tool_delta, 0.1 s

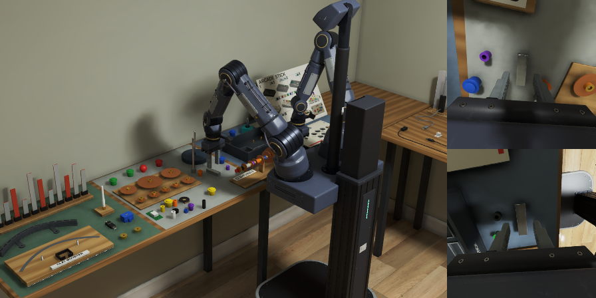R 353 1321 2738, 0 100 0, 63 0 -77, 42. L -40 1320 2569, 0 100 0, -64 0 -76, 42. Base. Camera 1372, 0 44 90, 100 0 0

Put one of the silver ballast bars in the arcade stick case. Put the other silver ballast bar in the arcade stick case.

R501499523500500500500 L499500524500500499500
